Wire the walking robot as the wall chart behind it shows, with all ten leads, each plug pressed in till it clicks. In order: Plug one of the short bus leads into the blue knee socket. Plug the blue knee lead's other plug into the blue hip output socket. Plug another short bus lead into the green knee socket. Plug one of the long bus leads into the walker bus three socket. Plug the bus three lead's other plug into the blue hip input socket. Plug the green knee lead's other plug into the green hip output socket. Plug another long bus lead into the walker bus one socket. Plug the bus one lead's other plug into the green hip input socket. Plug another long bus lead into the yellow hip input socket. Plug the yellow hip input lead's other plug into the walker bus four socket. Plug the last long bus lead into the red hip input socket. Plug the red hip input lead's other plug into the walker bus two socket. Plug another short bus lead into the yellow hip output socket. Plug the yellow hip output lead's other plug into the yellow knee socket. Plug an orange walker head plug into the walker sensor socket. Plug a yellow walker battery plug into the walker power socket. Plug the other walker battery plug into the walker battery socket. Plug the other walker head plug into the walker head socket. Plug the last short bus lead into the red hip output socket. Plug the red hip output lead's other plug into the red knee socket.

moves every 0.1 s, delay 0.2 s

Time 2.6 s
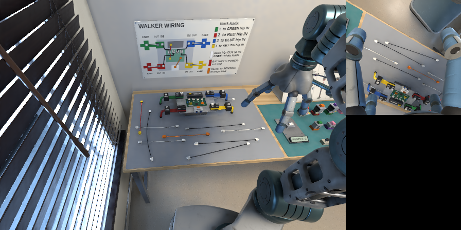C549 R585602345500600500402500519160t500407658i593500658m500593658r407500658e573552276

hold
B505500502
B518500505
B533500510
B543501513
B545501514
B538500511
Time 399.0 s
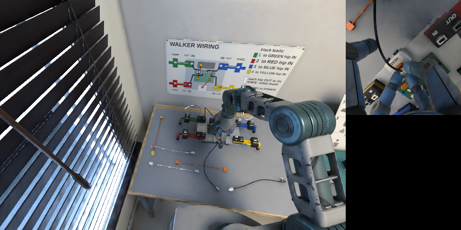C549 R561680371500600501516499599069t500430658i514500659m500518657r486500659e574579309

R500490498
R500487497500499500500
R499490494500492500500
R499494492500484500500e501496489
R500497491500481500500
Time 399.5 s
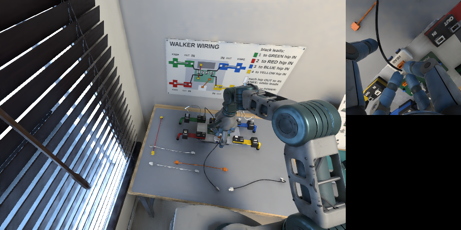C549 R561675369501600500511500599069t500430658i514500659m500518657r486500659e574576307

R501499491500481500500
R502500493499480500500
R503501494499482500500
R502500497500489500500
R501500499500496500500
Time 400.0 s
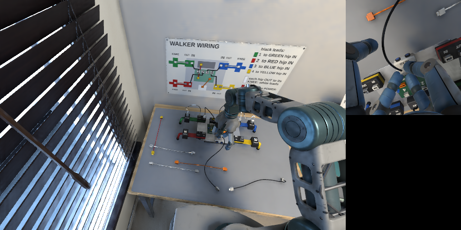C549 R562674365500600500476500597069t500430658i514500659m500518657r486500659e575574303

hold
hold
hold
hold
Rt500521500i493500497m500496500r507500497
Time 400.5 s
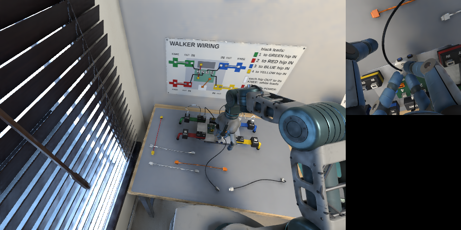C549 R562674365500600500472500596069t500430658i514500659m500518657r486500659e575574303

Rt500519502i489500496r511500495
Rt500514503r512500495
Rt500511503i488500495m500496500r513500494
Rt500514501i486500493m500495499r514500493
Rt500516500m500494499
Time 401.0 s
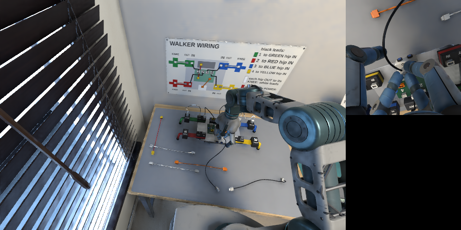C549 R562674365500600500472500596047t500449661i514500660m500515658r486500659e575574303

Rt500517499m500493498
Rt500517498
hold
hold
hold
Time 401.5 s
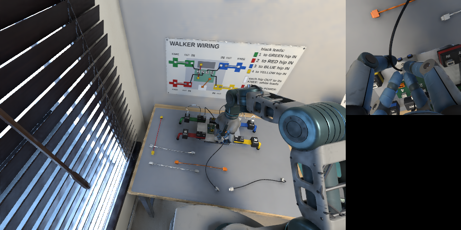C549 R562674365500600500472500596019t500475659i514500660m500513658r486500659e575574303

hold
R499501498500508500500
R498503496500516500500
R497504496500519500500
R497504499500519500500
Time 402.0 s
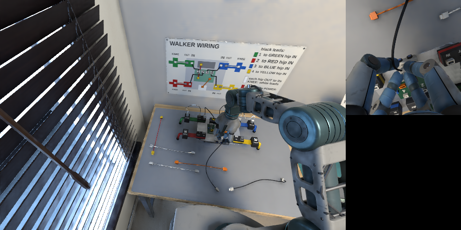C549 R562675364500600500484500599017t500477659i514500660m500513658r486500659e575574303

R497502500500520500500
R497500501500518500500e499503497
R498502500500511500500
R500506500
R500505503
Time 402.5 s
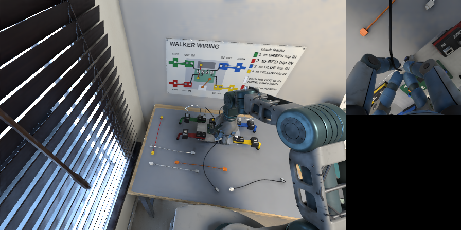C549 R560677364501600500515500599017t500477659i514500660m500513658r486500659e574575303

R500502505
R501500505501500501500
R501501506t500505498i493500496m500504499r507500496
R502502506i491500495m500506500r511500494
R501502506t500504499i490500494r513500493
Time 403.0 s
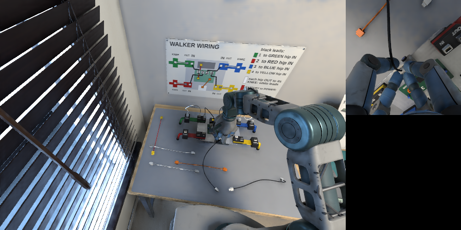C549 R561678366500600500515500599014t500479658i514500660m500512657r486500659e574577305

R501502504i486500493r514500493
R500502504m500499500
Ri486500493m500497500
hold
hold
